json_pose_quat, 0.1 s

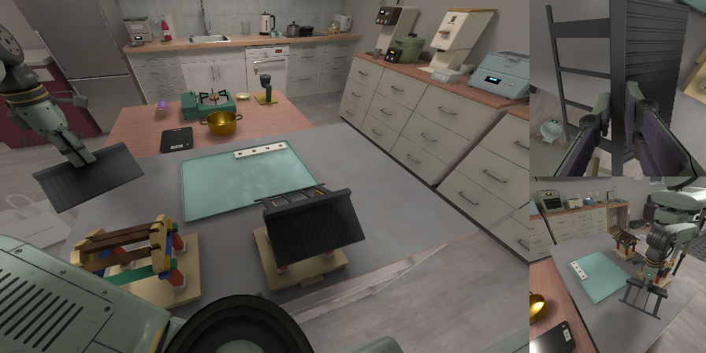R 752 317 1030, 1 -1 -100, -90 -43 0, 13. Base. Camera 234 -25 1338, 68 -21 -70, -30 -95 0
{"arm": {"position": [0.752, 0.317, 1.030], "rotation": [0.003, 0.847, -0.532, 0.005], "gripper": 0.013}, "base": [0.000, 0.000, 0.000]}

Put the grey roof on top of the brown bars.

{"arm": {"position": [0.730, 0.326, 1.045], "rotation": [0.006, 0.891, -0.455, 0.004], "gripper": 0.007}}
